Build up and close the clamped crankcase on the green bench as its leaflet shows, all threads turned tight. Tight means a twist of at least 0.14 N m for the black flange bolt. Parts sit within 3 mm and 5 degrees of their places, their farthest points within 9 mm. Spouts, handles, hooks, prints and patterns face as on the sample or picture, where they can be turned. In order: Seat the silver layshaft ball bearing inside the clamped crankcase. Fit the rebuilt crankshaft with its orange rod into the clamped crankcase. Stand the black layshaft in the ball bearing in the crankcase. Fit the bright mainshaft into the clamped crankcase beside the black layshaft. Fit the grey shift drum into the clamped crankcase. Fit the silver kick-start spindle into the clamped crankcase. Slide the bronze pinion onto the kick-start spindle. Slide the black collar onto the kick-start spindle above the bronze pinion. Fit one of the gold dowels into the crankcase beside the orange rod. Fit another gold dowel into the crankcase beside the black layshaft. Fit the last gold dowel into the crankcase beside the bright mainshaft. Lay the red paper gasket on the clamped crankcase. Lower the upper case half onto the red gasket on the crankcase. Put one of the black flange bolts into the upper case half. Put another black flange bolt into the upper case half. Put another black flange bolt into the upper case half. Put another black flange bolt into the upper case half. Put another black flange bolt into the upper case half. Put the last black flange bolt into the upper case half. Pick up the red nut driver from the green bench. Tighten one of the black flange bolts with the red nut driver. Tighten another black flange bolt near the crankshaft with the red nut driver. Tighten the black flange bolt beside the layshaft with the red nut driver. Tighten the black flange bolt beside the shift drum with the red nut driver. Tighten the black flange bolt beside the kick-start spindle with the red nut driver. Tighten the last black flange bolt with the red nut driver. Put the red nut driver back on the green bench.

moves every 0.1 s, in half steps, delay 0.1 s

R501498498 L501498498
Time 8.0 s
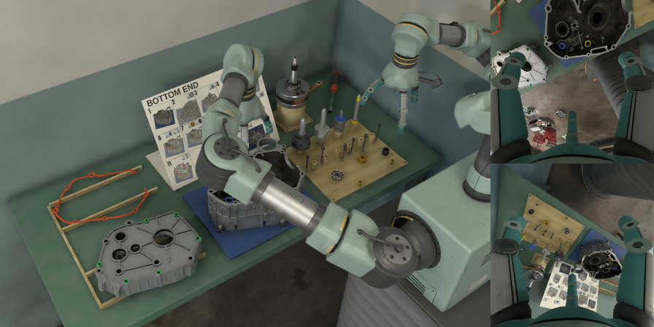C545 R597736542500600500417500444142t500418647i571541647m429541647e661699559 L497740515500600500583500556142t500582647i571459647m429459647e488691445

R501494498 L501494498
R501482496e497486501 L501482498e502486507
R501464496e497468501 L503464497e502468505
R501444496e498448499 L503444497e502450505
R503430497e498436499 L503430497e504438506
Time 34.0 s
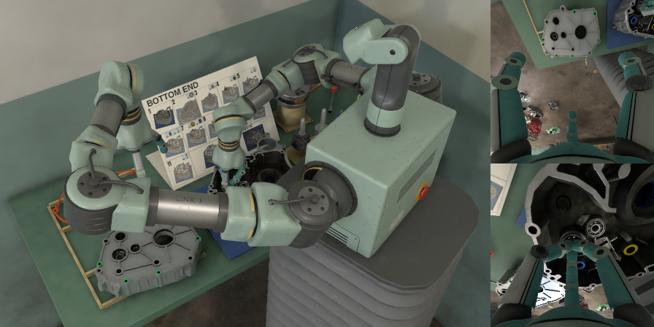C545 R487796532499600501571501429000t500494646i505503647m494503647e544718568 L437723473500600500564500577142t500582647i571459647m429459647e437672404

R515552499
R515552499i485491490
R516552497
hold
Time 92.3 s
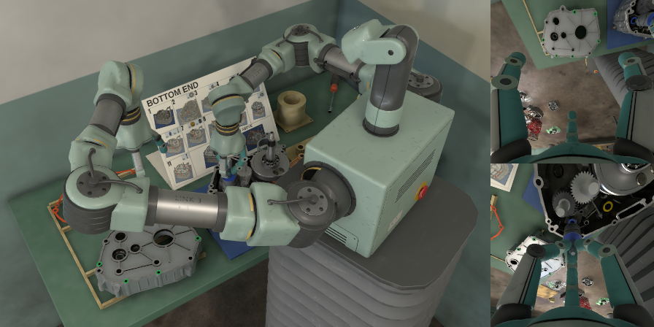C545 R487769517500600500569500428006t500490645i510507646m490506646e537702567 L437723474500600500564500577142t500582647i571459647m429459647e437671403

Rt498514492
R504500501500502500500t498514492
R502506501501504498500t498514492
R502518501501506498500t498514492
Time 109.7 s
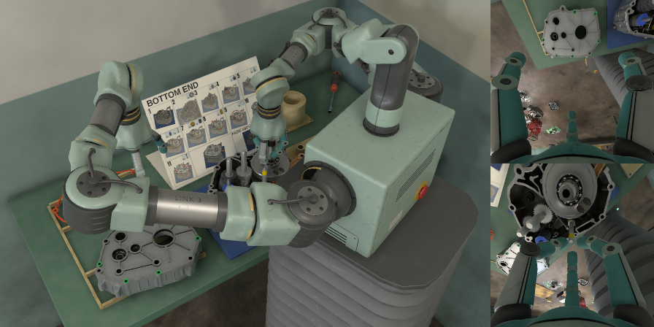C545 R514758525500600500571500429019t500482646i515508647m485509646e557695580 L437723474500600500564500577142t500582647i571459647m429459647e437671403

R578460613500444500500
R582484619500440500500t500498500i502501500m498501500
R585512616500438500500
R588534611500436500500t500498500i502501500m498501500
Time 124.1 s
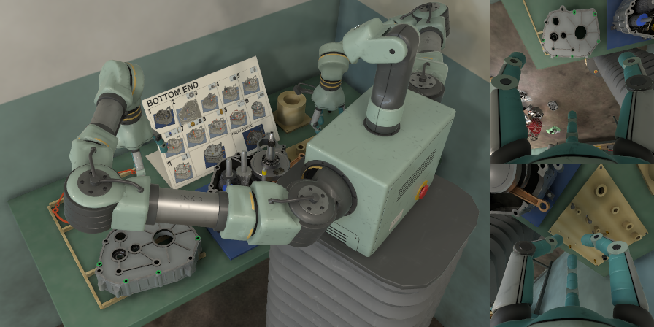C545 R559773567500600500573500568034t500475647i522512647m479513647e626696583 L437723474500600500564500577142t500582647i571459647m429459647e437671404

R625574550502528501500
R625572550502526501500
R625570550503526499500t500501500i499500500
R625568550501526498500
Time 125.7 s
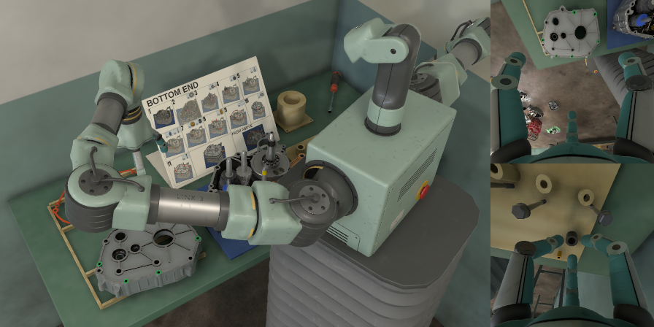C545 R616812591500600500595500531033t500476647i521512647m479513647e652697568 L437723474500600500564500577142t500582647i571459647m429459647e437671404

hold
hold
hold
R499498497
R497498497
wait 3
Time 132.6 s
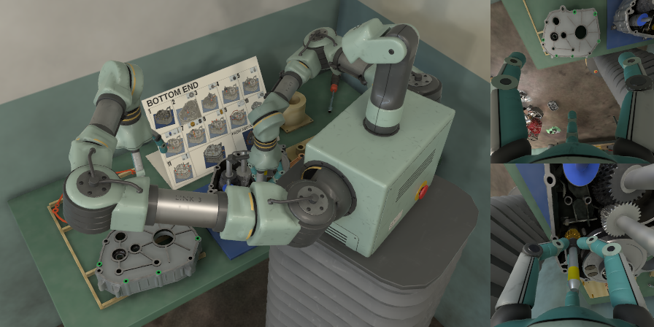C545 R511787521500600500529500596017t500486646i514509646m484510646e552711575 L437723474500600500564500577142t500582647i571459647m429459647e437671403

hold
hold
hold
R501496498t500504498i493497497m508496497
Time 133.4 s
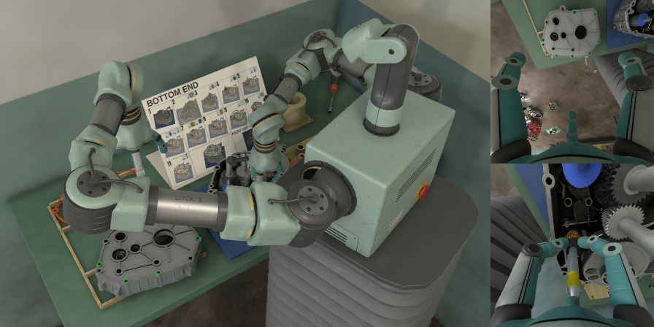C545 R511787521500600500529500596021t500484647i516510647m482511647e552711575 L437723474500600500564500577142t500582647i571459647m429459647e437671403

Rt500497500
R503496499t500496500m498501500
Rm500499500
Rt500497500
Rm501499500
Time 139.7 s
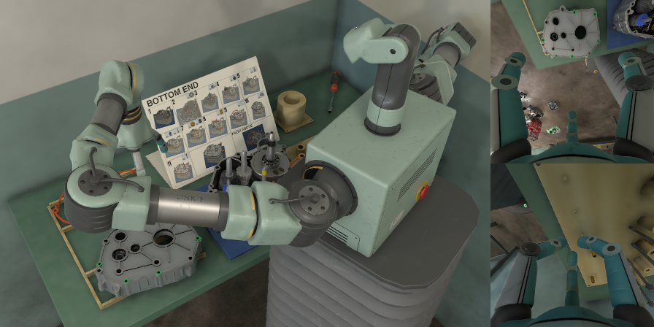C545 R592811559500600500527500596019t500482647i515509647m485509647e641704575 L437723474500600500564500577142t500582647i571459647m429459647e437671404

R535494579
R527508561
R514516537
R507516515
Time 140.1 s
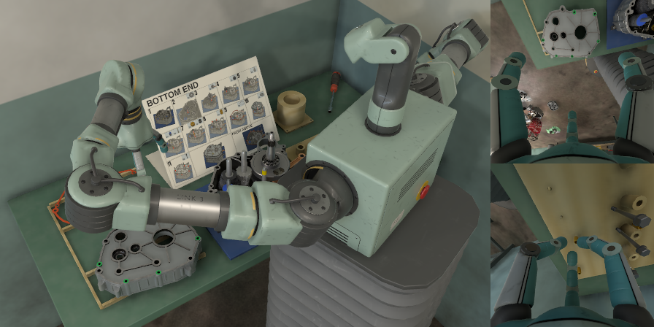C545 R596811569500600500528500596019t500482647i515509647m485509647e645702573 L437723474500600500564500577142t500582647i571459647m429459647e437671404

hold
R503504499
R501500498
hold
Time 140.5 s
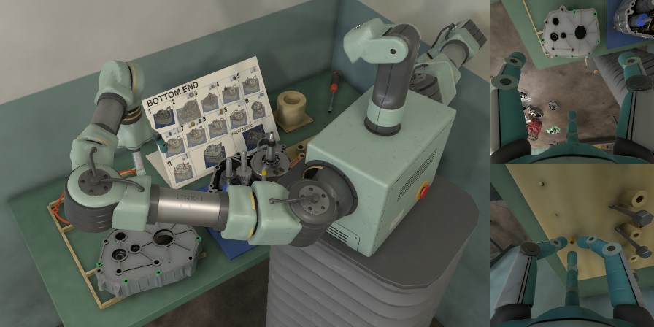C545 R596813571500600500528500596019t500482647i515509647m485509647e645702573 L437723474500600500564500577142t500582647i571459647m429459647e437671404

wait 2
R501508498
R501516498
R503524497
R501524496t500504500i496498500m504498500e476512513
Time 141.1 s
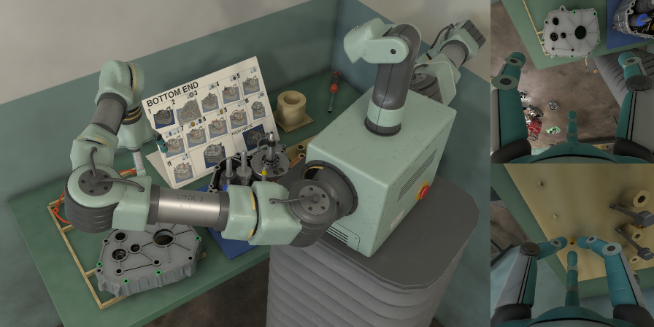C545 R596815571500600500527500596019t500482647i515509647m485509647e643703574 L437723474500600500564500577142t500582647i571459647m429459647e437671404

R503518499t500505500m504497500
R501510498t500505500i496497500m505497500
R501504498t500505500i495497500m505497500
Rt500505500m505497500
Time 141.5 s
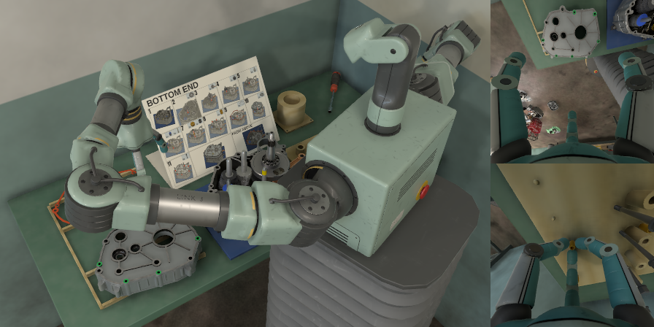C545 R597818571500600500528500596011t500487647i512507647m489506647e641704575 L437723474500600500564500577142t500582647i571459647m429459647e437671404

Rt500501500i499499500m501499500
Rt500504498i494497496m506496496
Rt500508495i489494493m511494492
Rt500511494i486492491m515492490
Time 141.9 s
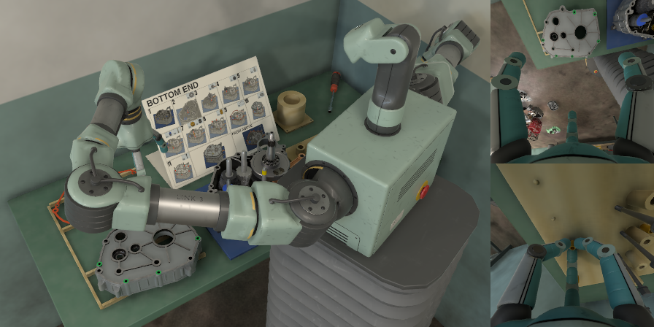C545 R597818571500600500527500596006t500489647i510505647m491505647e641704575 L437723474500600500564500577142t500582647i571459647m429459647e437671404

R501496498t500510494m514493491
R501484498t500509495
R499466497
R495434496
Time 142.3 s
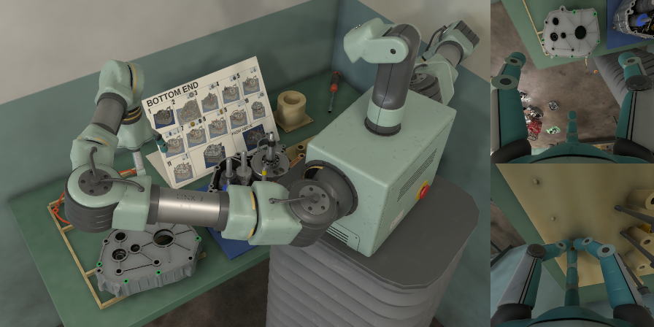C545 R597817571500600500528500596004t500490646i509505646m491505646e642703574 L437723474500600500564500577142t500582647i571459647m429459647e437671404

R488406493500498500500
R469386487500496500500
R445380476500492500500
R415394465501490498500
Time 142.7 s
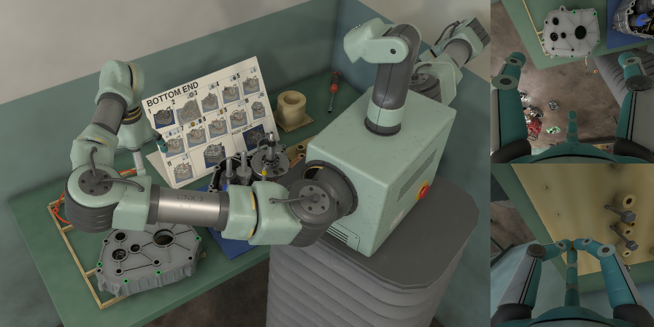C545 R594804570499600500527500596004t500490646i509505646m491505646e648698571 L437723474500600500564500577142t500582647i571459647m429459647e437671404

R392412457501486498500
R377428453501486498500
R371436451500484500500e381510563
R369440450500484500500e364504563
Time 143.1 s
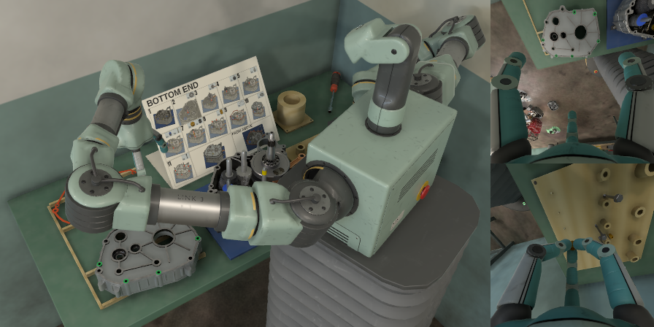C545 R580791564500600500521500598004t500490646i509505646m491505646e641699575 L437723474500600500564500577142t500582647i571459647m429459647e437671404

R370440448500484500500
R371442445500484500500
R374446437500484500500
R379458422500482500500
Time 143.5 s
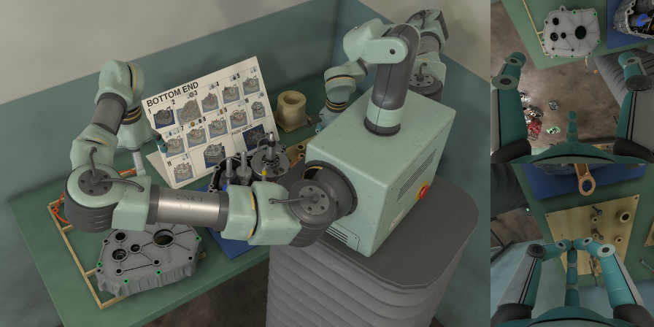C545 R559782557500600500512500599004t500490646i509505646m491505646e620700584 L437723474500600500564500577142t500582647i571459647m429459647e437671404

R389474408500482500500
R410498391499482502500
R432520375499482502500
R453536372499484502500
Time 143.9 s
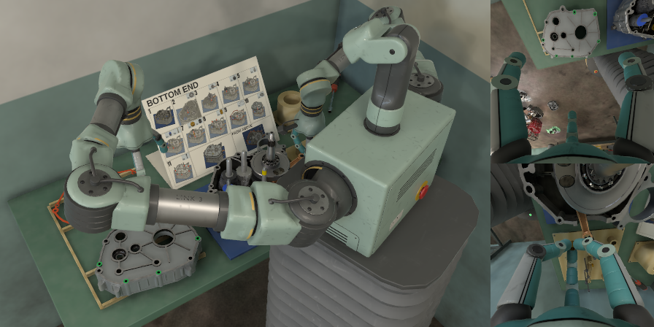C545 R541778544500600500503500600004t500490646i509505646m491505646e593701588 L437723474500600500564500577142t500582647i571459647m429459647e437671404

R468542378499486502500
R481538406498490499500
R491530437500492500500
R497520467
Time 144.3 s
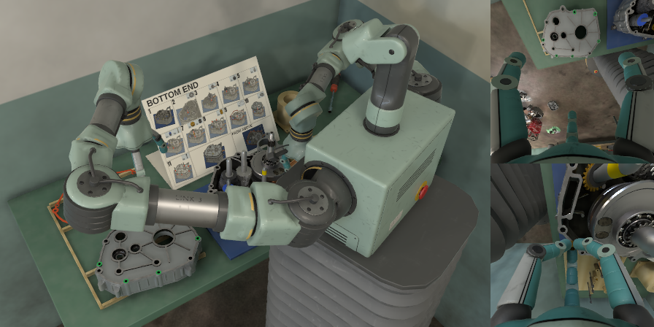C545 R535784525500600500495500600004t500490646i509505646m491505646e571710583 L437723474500600500564500577142t500582647i571459647m429459647e437671404

R501512485
hold
hold
hold
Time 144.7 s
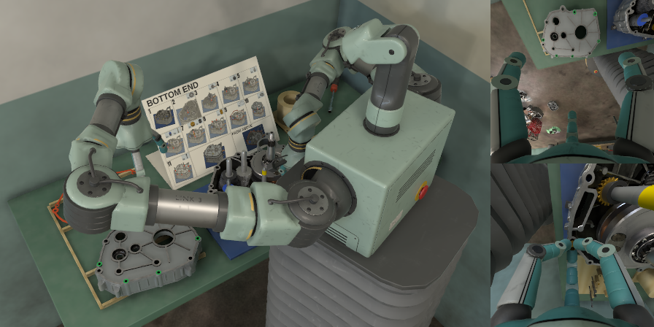C545 R534787521500600501493499600004t500490646i509505646m491505646e567713581 L437723474500600500564500577142t500582647i571459647m429459647e437671403

hold
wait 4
R504498499i486494491m514494492
hold
hold
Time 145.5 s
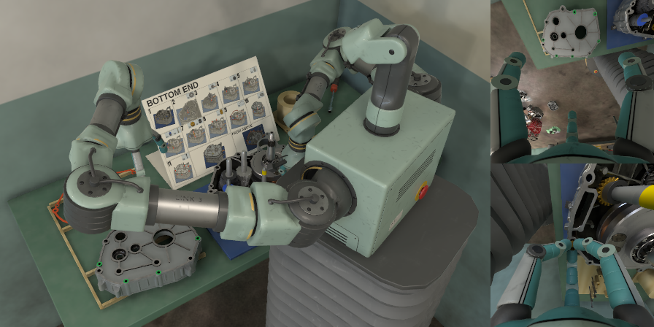C545 R534787521500600500493500600004t500490646i509505646m491505646e567713581 L437723474500600500564500577142t500582647i571459647m429459647e437671403

hold
R502500501
R502502501
R502504501
R503504499500502500500
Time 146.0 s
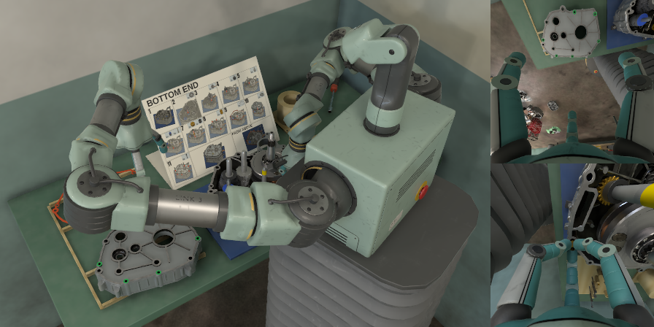C545 R534787521500600500493500600004t500490646i509506646m491505646e567713581 L437723474500600500564500577142t500582647i571459647m429459647e437671404

R503504499500516500500
R503502499500530500500
R503502499499542502500
R503500499499548502500
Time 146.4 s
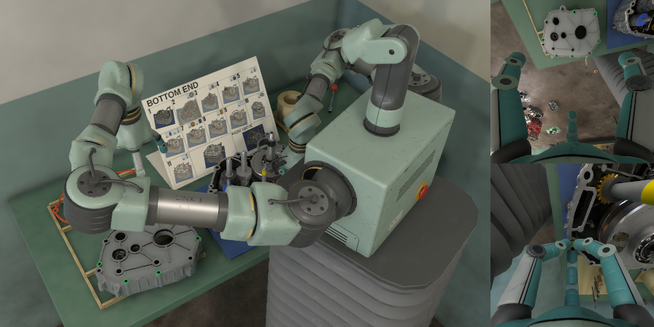C545 R534788521500600500502500600004t500490646i509506646m491505646e568715581 L437723474500600500564500577142t500582647i571459647m429459647e437671404

R504500499500550500500i487493492
R504500499500544500500
R503500499500520500500
R501500498500490500500
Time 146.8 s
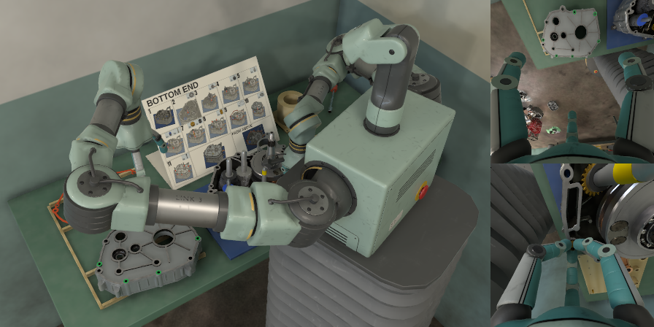C545 R534788522500600500527500596004t500490646i509505646m491505646e570718581 L437723474500600500564500577142t500582647i571459647m429459647e437671404

R501502498500466500500
R502502501500454500500
R502504501500452500500
R503504499500452500500
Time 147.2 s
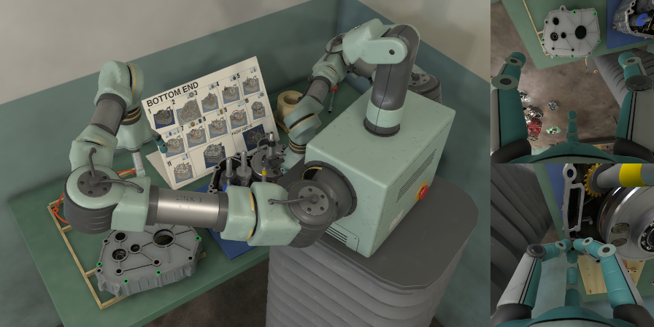C545 R534788521500600500512500599004t500490646i509505646m491505646e569716581 L437723474500600500564500577142t500582647i571459647m429459647e437671404

R503504499500464500500
hold
hold
hold
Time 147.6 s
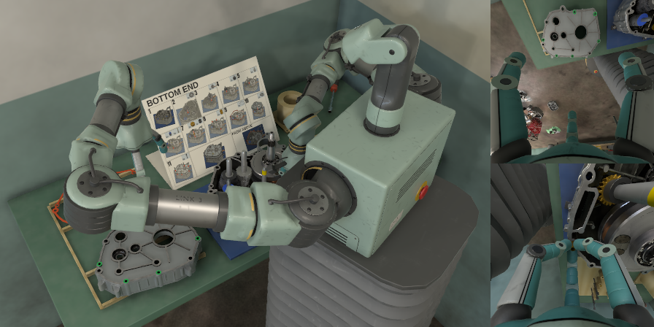C545 R534789521500600500493500600004t500491646i509506646m491505646e567714581 L437723474500600500564500577142t500582647i571459647m429459647e437671404

hold
R503504499
R503506499
hold
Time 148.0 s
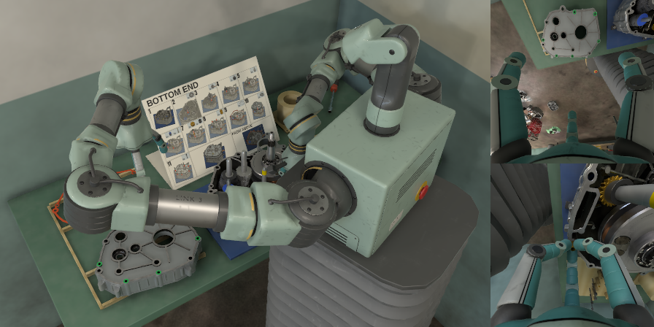C545 R534789521500600500493500600004t500491646i509506646m491505646e567714581 L437723474500600500564500577142t500582647i571459647m429459647e437671404

hold
hold
R503500499t500504498i493496497m507497496
R502494501t500499500i499500500m501500500
R502486501t500498500i501501500m499501500
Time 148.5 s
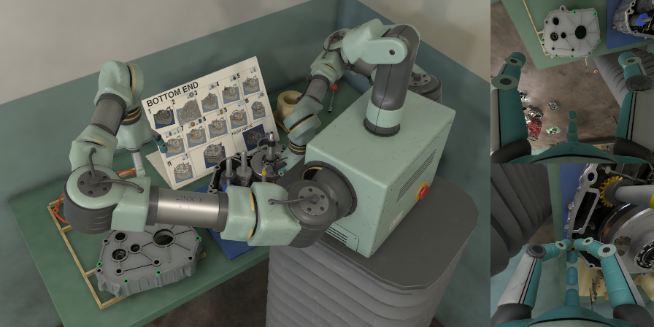C545 R534789521500600500493500600005t500490645i510506646m491505646e567714581 L437723474500600500564500577142t500582647i571459647m429459647e437671404

R504480499t500497500i502501500m498501500
R504474499t500497499i503501499m497502499
R504472499t500498500
R503478499t500498500i502501500m497502500
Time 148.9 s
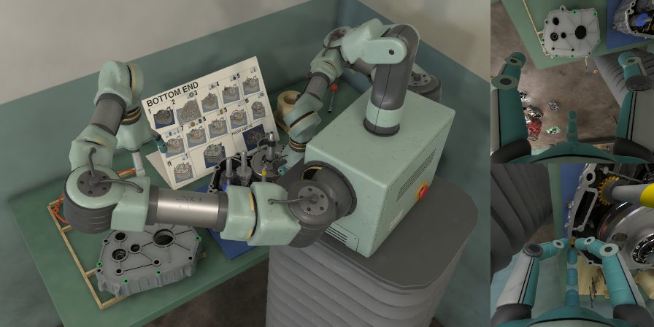C545 R534786521500600500493500600011t500487645i512507646m488507646e567713581 L437723474500600500564500577142t500582647i571459647m429459647e437671404

Rt500498501
Rt500498501i501501501
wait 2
Rt500504500i496497500m503498500
hold
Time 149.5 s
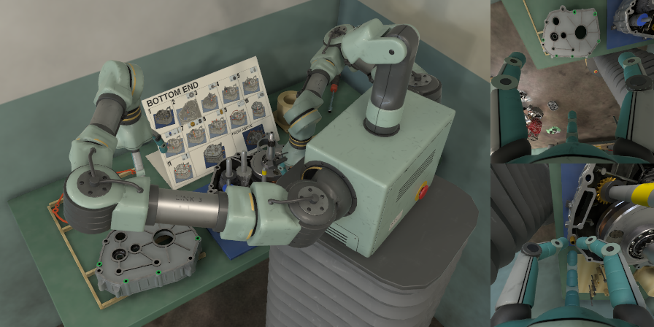C545 R534784521500600500493500600016t500484646i514508647m486508646e567711582 L437723474500600500564500577142t500582647i571459647m429459647e437671403

Rt500504500i496497500m504498500
Rt500504500i495497500m504498500
Rt500504500m504498500
Rt500504500i495497500m504498500
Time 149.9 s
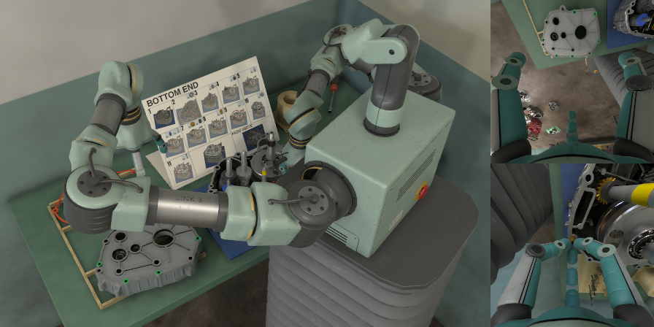C545 R534784521500600500493500600006t500489646i509505647m490506646e567711582 L437723474500600500564500577142t500582647i571459647m429459647e437671404

Rt500504500i496498499m504497500
Rt500504500i496498499m504497500
R502500501t500502499i496498498m503498499
R502506501t500505498i493496497m505497497
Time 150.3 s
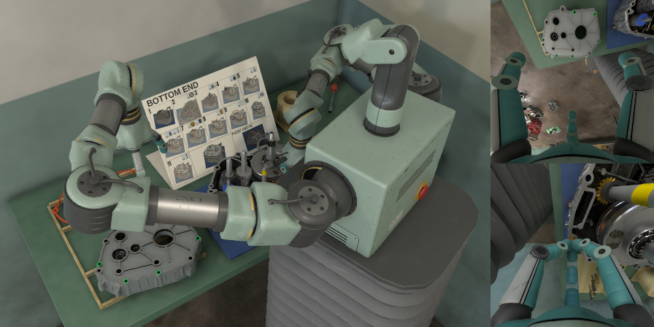C545 R534784521500600500493500600000t500492647i507504648m493504647e567711582 L437723474500600500564500577142t500582647i571459647m429459647e437671404

R502510501i492495496m506497496
R502512501
R503510499
R503510499
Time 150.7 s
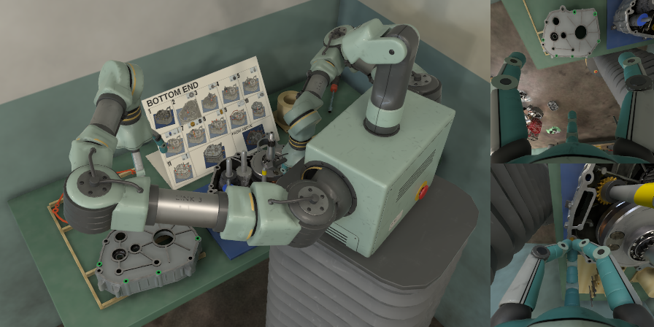C545 R534786522500600500493500600000t500493647i506504648m493504647e567712581 L437723474500600500564500577142t500582647i571459647m429459647e437671404

R505510498t500513492i482489488m516490489
R507512498t500516490i479487485m520489486
R508514496t500512493i482489488m515491490
R510516497t500512493i481489487m516491489
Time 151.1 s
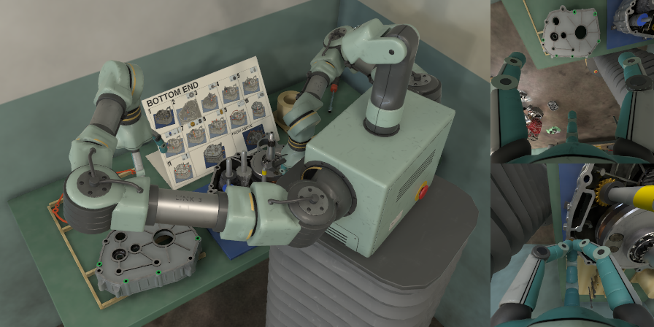C545 R533786522499600500493500600000t500495646i506504647m494503646e567712581 L437723474500600500564500577142t500582647i571459647m429459647e437671404

R510516497t500513492i480488486m517490488
Rt500511494i484490489m514492491
Rt500506497i489493494m508495496
Rt500505498i490494495m507496497
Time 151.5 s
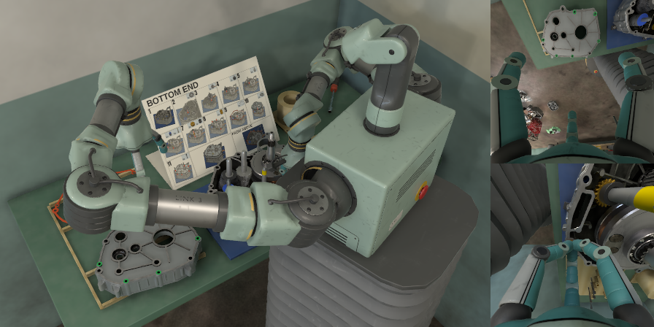C545 R533787522499600501493499600000t500495646i506504647m495503646e567713581 L437723474500600500564500577142t500582647i571459647m429459647e437671403

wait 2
R510508497
R510502497t500504498i492495496m505497497
R510496497t500502499i497498499m502499499
R510488497t500499500i501500500m499500500
R507484498t500498500i501501500m498501500
R505480498t500497500i503502499m497502500
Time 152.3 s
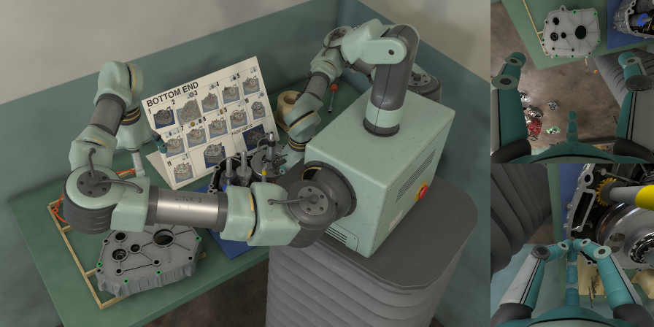C545 R534786522500600500493500600000t500493647i508505648m494503647e567712581 L437723474500600500564500577142t500582647i571459647m429459647e437671404

Rt500492500i507504499m493504500
R503488499t500492500
Ri504502499
hold
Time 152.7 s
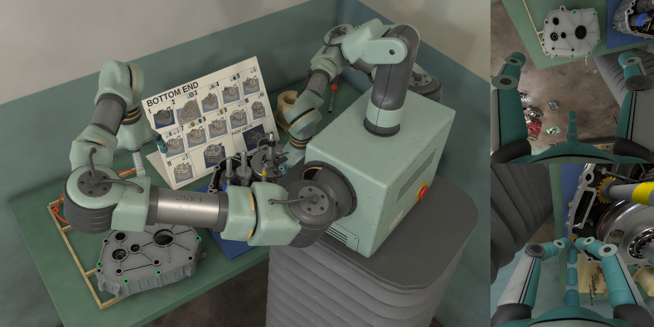C545 R534784521500600500493500600013t500486647i513508647m488507646e567711582 L437723474500600500564500577142t500582647i571459647m429459647e437671403

Rm499501500
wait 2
Rt500506500i496497500m504498500
hold
Rt500506499m504497500
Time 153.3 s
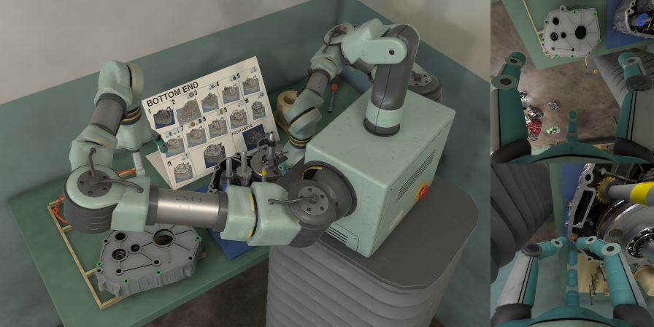C545 R534784521500600500493500600015t500485647i513508646m486508647e567711582 L437723474500600500564500577142t500582647i571459647m429459647e437671403

Rt500506500i496498500m505497500
Rt500505500i496498500
Rt500505500i496498500m505497500
R500502500i496497500m505497500
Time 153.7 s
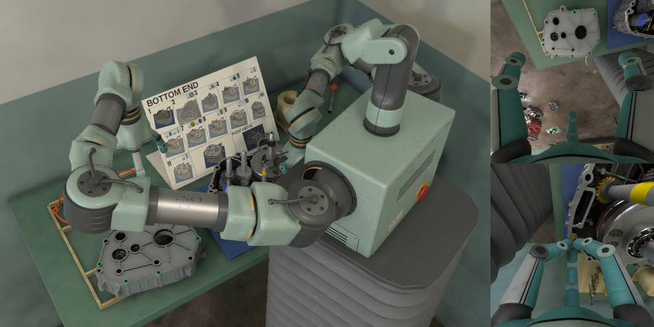C545 R534784522500600500493500600002t500493647i508505647m492505647e567711582 L437723474500600500564500577142t500582647i571459647m429459647e437671404

R497508503t500503499i498498499m503498499
R495512502t500506497i494496497m506496496
R495514502m506496496
R497512501
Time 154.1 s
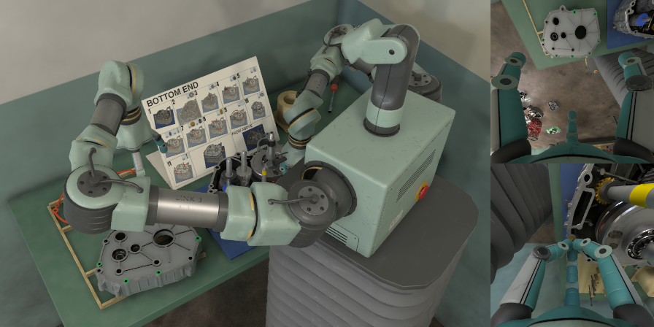C545 R534785522500600500493500600000t500493648i507504647m493504648e567711582 L437723474500600500564500577142t500582647i571459647m429459647e437671404

R502510501
R504506499
R507504498t500507496i492495495m508496495
R508504496t500507497
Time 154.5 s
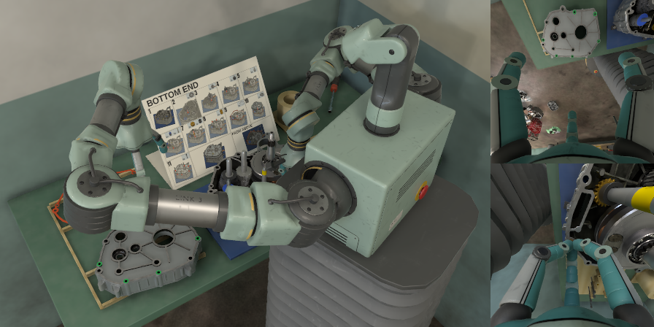C545 R533786522500600500493500600000t500495647i507505647m494503647e567712581 L437723474500600500564500577142t500582647i571459647m429459647e437671404

R508504496
R508502496
R510504495
hold
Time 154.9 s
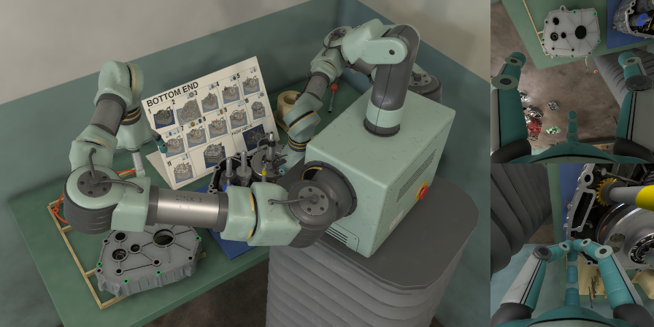C545 R534787522500600500493500600000t500495647i507505647m495503646e567713581 L437723474500600500564500577142t500582647i571459647m429459647e437671404

hold
hold
R510504497
R510504495m507495496
R512504496
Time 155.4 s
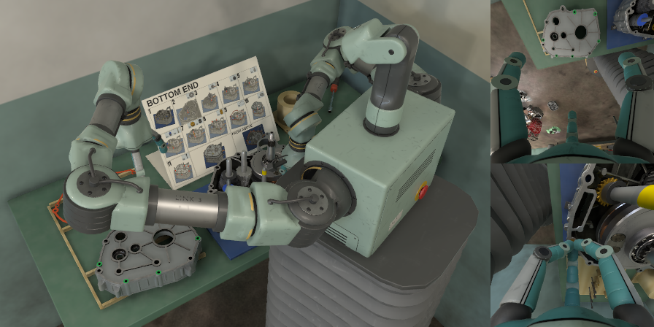C545 R534787521499600500493500600000t500495647i508506647m495504646e567713581 L437723474500600500564500577142t500582647i571459647m429459647e437671403

Ri491493495
R512504496t500508496i489492494m509493495
Rt500508495i488491493m509493494
Rt500509495i487491492m511492493
Rt500510494i486490491m512491492
